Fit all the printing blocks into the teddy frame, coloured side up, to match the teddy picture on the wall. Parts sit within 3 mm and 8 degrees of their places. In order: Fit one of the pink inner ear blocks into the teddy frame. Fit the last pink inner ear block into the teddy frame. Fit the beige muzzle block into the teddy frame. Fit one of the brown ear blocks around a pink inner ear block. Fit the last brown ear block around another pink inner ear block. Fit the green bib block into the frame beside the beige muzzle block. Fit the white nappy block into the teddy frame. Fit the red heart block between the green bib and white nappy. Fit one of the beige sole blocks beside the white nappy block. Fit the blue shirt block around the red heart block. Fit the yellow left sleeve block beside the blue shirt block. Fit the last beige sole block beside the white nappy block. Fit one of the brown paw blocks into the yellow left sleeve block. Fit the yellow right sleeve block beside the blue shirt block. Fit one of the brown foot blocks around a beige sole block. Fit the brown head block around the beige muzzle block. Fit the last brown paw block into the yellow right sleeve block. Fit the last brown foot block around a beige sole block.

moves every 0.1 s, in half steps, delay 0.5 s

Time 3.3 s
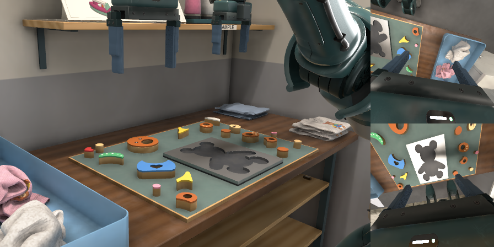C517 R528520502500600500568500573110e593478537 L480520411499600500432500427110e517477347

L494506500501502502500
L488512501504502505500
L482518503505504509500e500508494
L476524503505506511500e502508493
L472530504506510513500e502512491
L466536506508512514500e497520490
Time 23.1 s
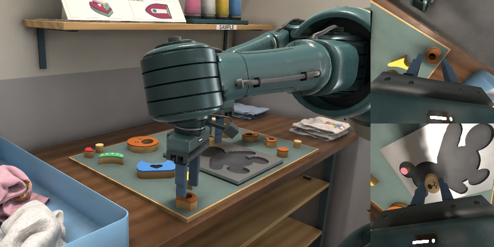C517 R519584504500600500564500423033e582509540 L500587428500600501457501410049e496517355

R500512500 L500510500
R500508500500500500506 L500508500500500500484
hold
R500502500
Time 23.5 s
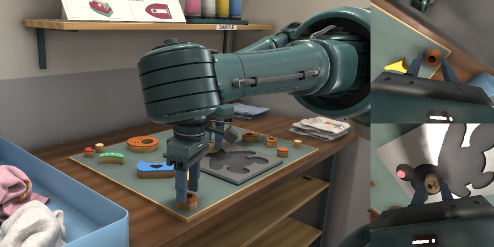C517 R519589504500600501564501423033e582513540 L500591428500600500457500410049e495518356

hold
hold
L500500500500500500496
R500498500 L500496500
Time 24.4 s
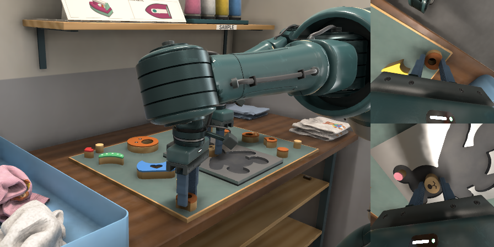C517 R519592504500600501564500423039e581514539 L500592428500600500457500410036e495518357

R550490527500498500515 L500482558500456500500e462492561
R576498545 L499494590500432500500e448492599
R597500555500498500500 L501500612500416500500
R610500562500496500500 L501502625501406502500
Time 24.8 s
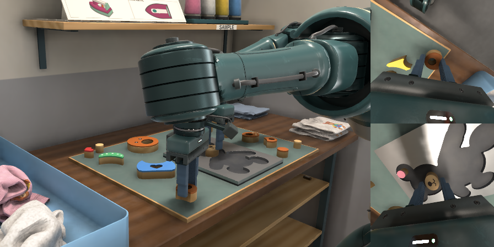C517 R520587504500600501564501423039e582512540 L500586429500600500459500409035e495517356

R612498563499496498500 L503500630501400502500
R612500561499496498500e616488541 L501500631501398502500
R604502557499496498500e618490532 L501500633502400501500
R587502548e597498519 L501502633502400501500
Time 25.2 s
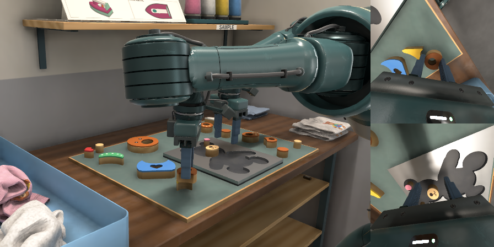C517 R532585511499600501564501424058e591508547 L500582443500600500496500400035e488515368

R563504536499498498500e569500509 L502502627500402500500
R537508520 L501502616500408500500
R517514510 L498500601502420501500
R505510503 L498502571502444501500e522498562
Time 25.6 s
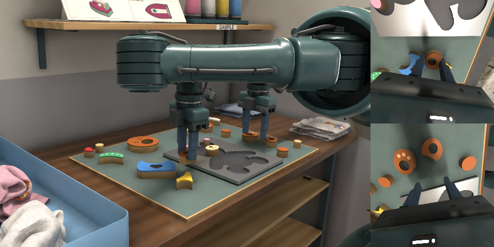C517 R558585526499600501567501426058e621506560 L500582475500600499570499429035e481517404

L498504542502466501500
L497502520501484502500
hold
hold
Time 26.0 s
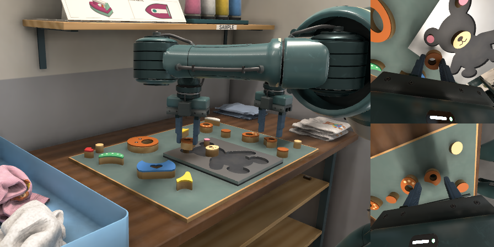C517 R567586531500600500568500426058e631506562 L500582497501600499598499480035e484519423

hold
hold
L500506500
L498512501502502499490
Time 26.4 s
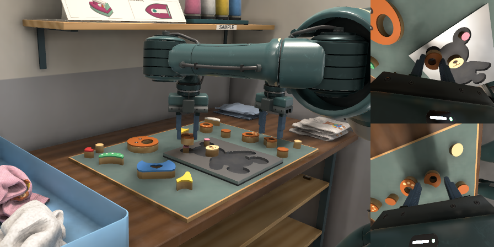C517 R568587531500600500568500426058e631506562 L500583506500600500600500503035e487518433

L500514500
L499512498
L500510500
L500508500
hold
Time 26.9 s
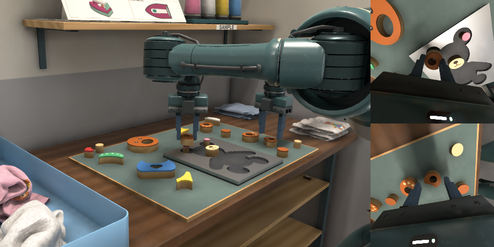C517 R568587531500600500568500426058e631506562 L499584506500600500600500502035e487519433

L500502500
hold
hold
R500510500500498500500 L500506500
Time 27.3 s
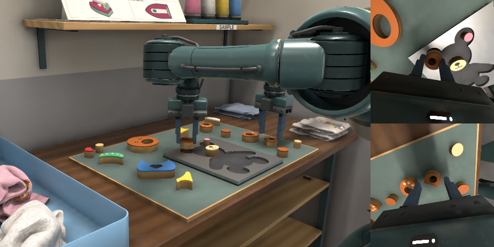C517 R568587531500600500568500426058e631506562 L499586506500600501600500502035e487520433

R502520499 L501512498500498500500
R502522499 L501514498
R500520500 L500514500
R500516500 L500514500
R500512500501500502485 L500514500500500500510
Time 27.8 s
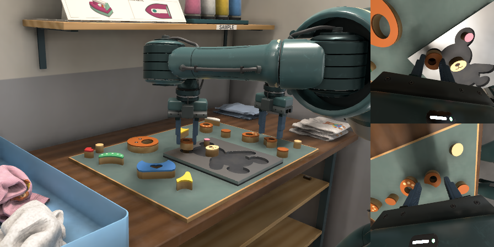C517 R568587531500600500568500426058e631506562 L499587506500600501600500502035e487520433

R500506500 L500508500500500500505
hold
hold
R500500500500500500496
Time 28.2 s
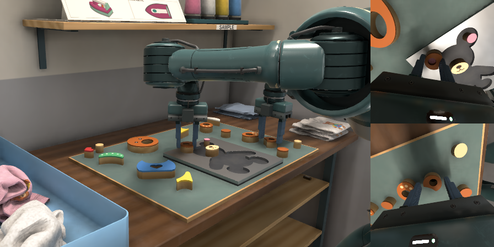C517 R568592531500600500568500427058e631509562 L500590505500600501600500503035e487522433

hold
R500496500 L500496500
R500486500 L500490500
R500474500 L500482500500498500500
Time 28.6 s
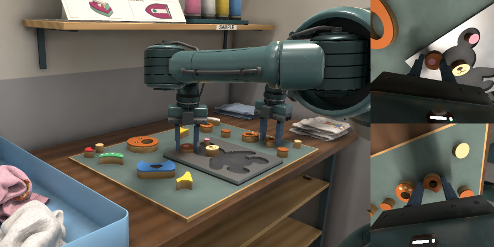C517 R568593531499600501568501427045e631509562 L500591505500600501600500503040e488523433

R498460501500498500500 L498474499500496500500
R491452498498492499500 L491468496500492500500
R474464495499478498500 L470476490500476500500
R452484491500460500500 L447488482500454500500
R426496488500440500500e424494489 L419498474498430501500
R408500483500424500500e410494483 L396500466498410501500
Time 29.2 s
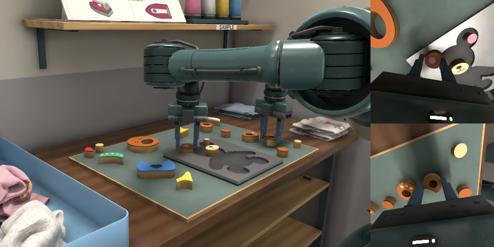C517 R568589531499600501568501427044e632507562 L500588505500600501600500504040e487521432

R398500480501416502500 L384502461500402500500
R394500481501412502500 L382502459500398500500
R392498481500410500500 L384500461500398500500
R394500481500410500500 L391502463498404501500
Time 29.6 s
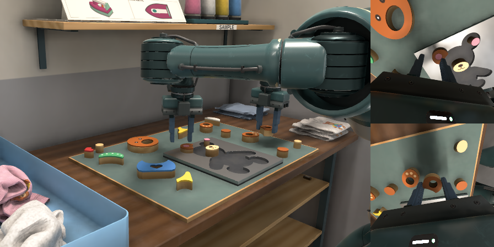C517 R562583530500600500579500439044e627505561 L494584503500600501598500521040e486519429

R403502482501418502500 L409502468499422502500
R417502487501430502500 L433502478501442502500
R443502490501450502500 L463506488501466502500
R465504494501468502500 L484512494500484500500
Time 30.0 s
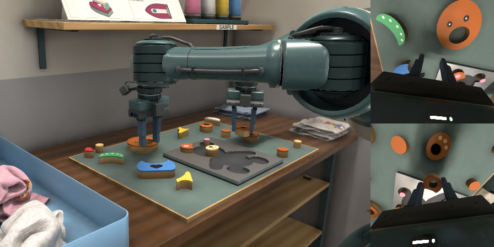C517 R539583526500600500600500503044e602507554 L467584494501600500552499585040e483520421

R483504499501484502500 L496510499
hold
hold
hold
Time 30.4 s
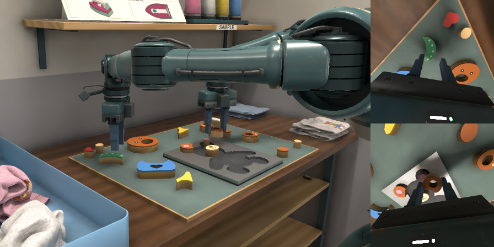C517 R519583522500600500583500555044e588511545 L450585487501600501502499600040e483521421

hold
R502504501500502500500
R502510501500502500490
R502514499
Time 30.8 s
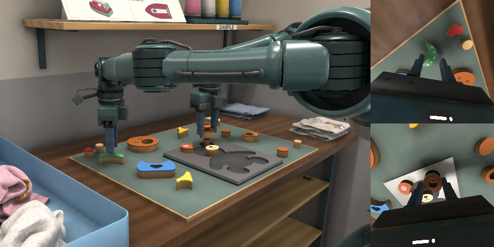C517 R516584521499600500577500564044e586512544 L449586487501600501498499600040e484522422

R500512500
R500510500
R500508500
R500506500
hold
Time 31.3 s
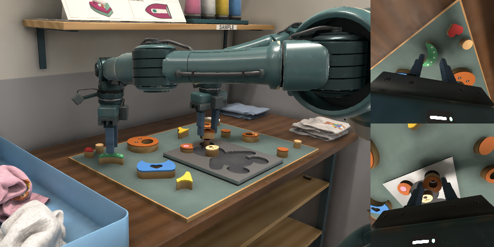C517 R516585521499600500578500563044e586513544 L449586487501600500499500600040e484522422

hold
hold
R500506500 L500510500499500502500
R500512500 L502520499
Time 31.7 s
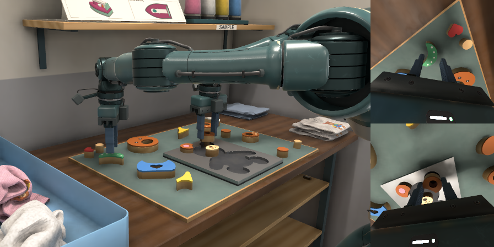C517 R516587521499600500578500563044e586514544 L449586487501600501499499600040e484522422

R500514500 L502524499501500502500
R500514500 L500518500
R500514500 L500514500
R500512500500498500510 L500512500500500500483
R500508500500498500506
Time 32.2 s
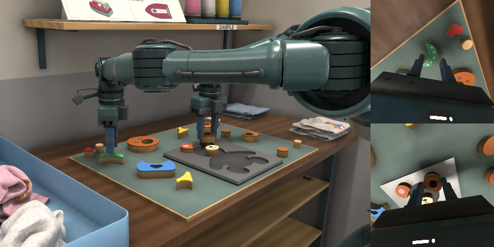C517 R516587521499600500578500563044e586514544 L448587487500600500499500600040e484522422

hold
hold
hold
hold
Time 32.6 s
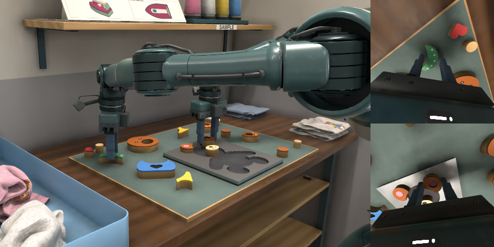C517 R516591521499600500578500563044e586516543 L449591487499600500498500600040e484524422

L500500500500500500496
R500498500
R500496500 L500496500
R500490500 L500486500
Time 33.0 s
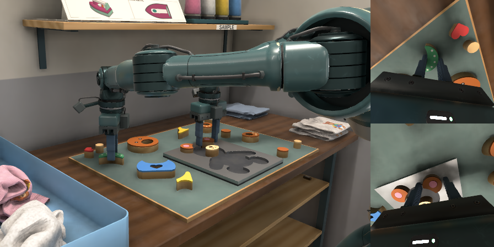C517 R516592521499600500577500564050e586516543 L449592487499600500498500600026e484524422

R500482500 L500474500
R501472504 L502460501500502500500
R501468510500500500488 L509452502500508500500
R505476532502498501500 L526464503500524500500
R510488555505494503500e522484517 L549484504499542498500
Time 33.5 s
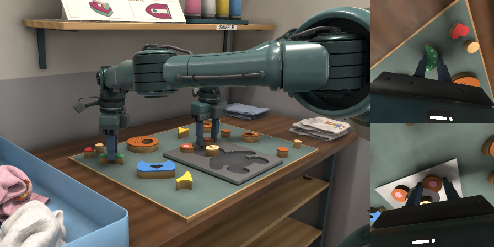C517 R516591521499600500577500564050e586516543 L449592487499600500498500600025e484524422

R513496586508490506500 L577494507499564498500
R517498610511488509500 L596498509500582500500
R521502621511488509500 L607500510500592500500
R521500627512488511500 L612500511499596498500
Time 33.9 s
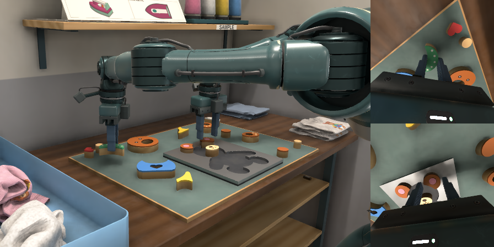C517 R516585523499600500577501564041e587513545 L450583487499600501503499600025e483520420

R521500627512488511500 L611500509499596498500e501490510
R521500627510486512500 L614500511499598498500e504492520
R519500624510486512500 L614498511499596498500
R519498615509488510500 L613500509499596498500
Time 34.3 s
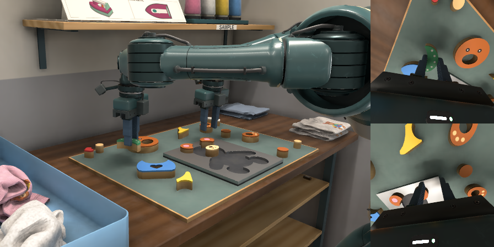C517 R519584539495600505573500568038e593511549 L464582489499600501544500590025e482519416

R515500594509490508500 L611502509500596500500
R510502570506492507500 L609500510500594500500
R506508542506496505500 L601500510499586498500
R503512518 L584500509499572498500
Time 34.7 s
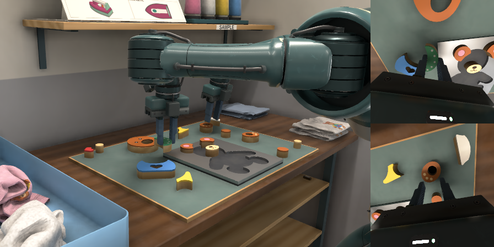C517 R523585566486598512566500575038e604513555 L488582491499600501592500538025e482517418

R501510504 L560504505500552500500
R500502500500500500500 L536508502500532500500
L517506501500516500500
hold
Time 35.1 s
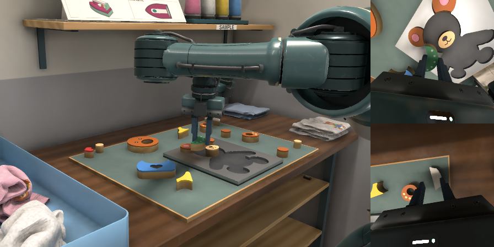C517 R526585587479596516560500580038e608516557 L513582494499600501595501468025e484518425

L500500500
hold
R500502500 L500502500
R498508501500498500500 L500514500
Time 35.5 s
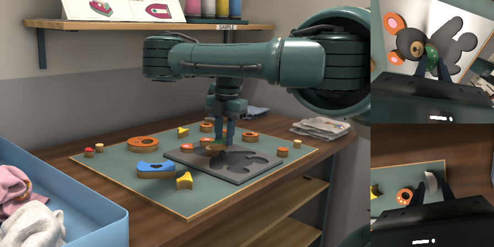C517 R526586589478596517559500580038e608517557 L527583495500600500573500432025e487519433

R498516501500494500500 L500526500499498498490
R499518498 L500526500
R501518498 L500522500500500500500
R500516500 L500518500
R500514500 L502516499
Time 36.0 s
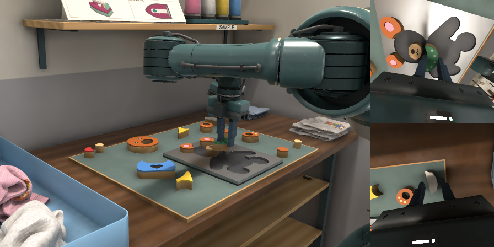C517 R526586589478596517559500580038e608517557 L527583495500600501573501431025e487519433

R500510500 L500512500
R500508500500500500484 L500508500500500500510
L500504500500500500505
hold
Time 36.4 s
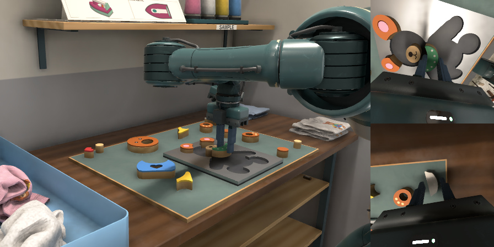C517 R526590589477596516557500582038e608519557 L527589495500600500573500432025e488522433

hold
hold
R500498500500500500497
R500496500 L501498502
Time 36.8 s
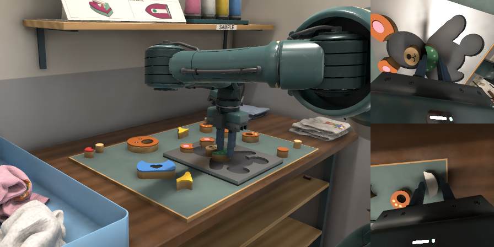C517 R526592589477596516557500582029e607520556 L527591495500600500573500432031e488523433

R500486500 L501490502
R500474500 L498482501
R501460498500502500500 L496474499
R502454491500504500500 L489470499500500500514
R502466472500512500500 L471478500502502501500
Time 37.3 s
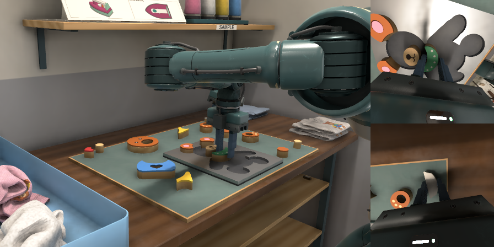C517 R526592589477596516557500582024e607520556 L527591495500600500573500432030e488523433

R506482450500524500500e514472504 L448488501503504503500
R509496422500536500500e507470502 L419498501504506505500
R511500403500546500500 L396500501506506505500e483486457
R514502392498552501500 L384502501506506505500e485492456
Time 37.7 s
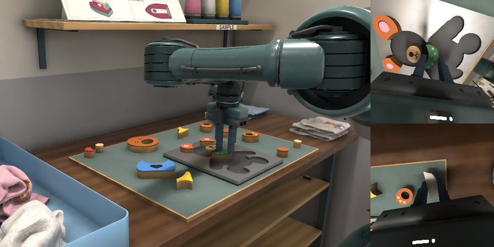C517 R526586589477596516558500581024e608517557 L526587496500600500573500432030e488521433

R515498387498556501500 L380498502506508507500
R514500385500556500500 L381502499506508507500
R514502385499556498500 L380500502506508507500
R514500383498554499500 L380500502506508507500
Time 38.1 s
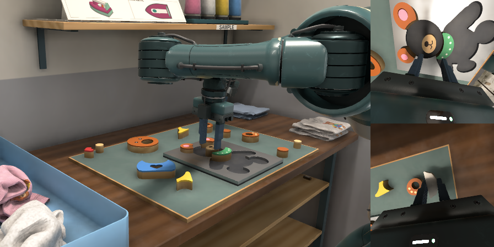C517 R528582576481596521573500568024e611511558 L513585496498600503571504429044e485519428

R516500383498554501500 L380500504506508507500
R516500383500556500500 L380500502506508507500
R516500383500556500500 L380502502506508507500
R515500381498556501500 L380502502508508506500
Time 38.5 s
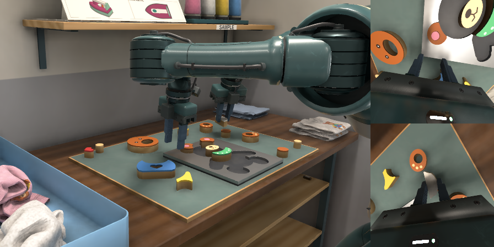C517 R531582552490596527594500534024e607506556 L487585495494600507567510426044e483518419

R516500385498556501500 L385500505508508506500
R514500383500556500500 L395500504506506507500
R514500383500554500500 L409502504506506505500
R513500394500548500500 L436504502
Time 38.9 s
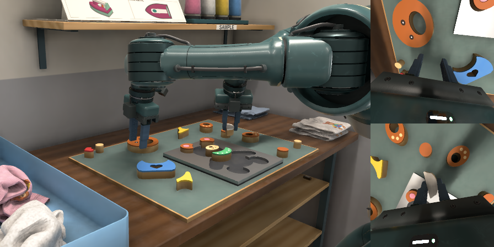C517 R535582527501596528600500495024e597506551 L462584495490599512562516423044e482519417

R512502411500542500500e460506455 L461504503503502503500
R508504435500532500500 L484502503
R505504459500520500500
R501502483 L501498502
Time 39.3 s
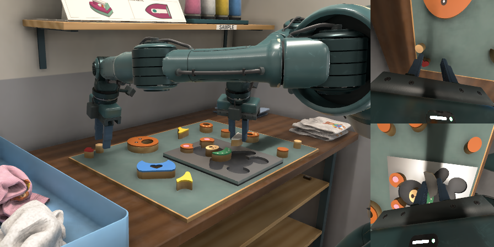C517 R539582502512596525590500456024e584508542 L438585495487598517557522421044e484521422

R501502496498502501500
hold
hold
R500514500 L500510500499502498500
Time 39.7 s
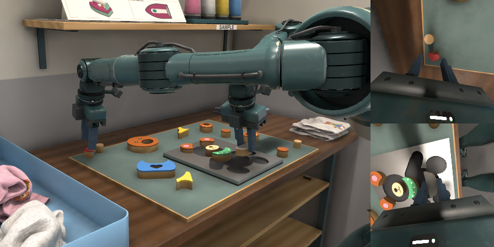C517 R541583485518596521574501433024e575510532 L430585495486597519555524420044e486523428

R500526500498500501490 L500518500
R500528500500500500490 L500520500
R500522500500500500490 L501516502
R500518500 L500514500
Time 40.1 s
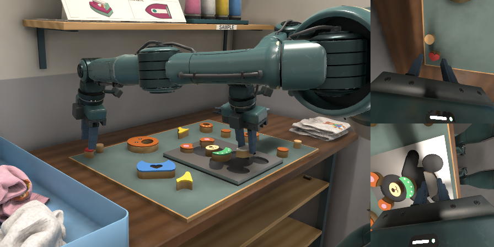C517 R541583484519596520573500432024e574511531 L430585495486597519555524420044e486523428

R500516500 L500514500
R500512500 L500512500
R500508500500500500510 L500508500500500500484
R500504500500500500506 L500504500
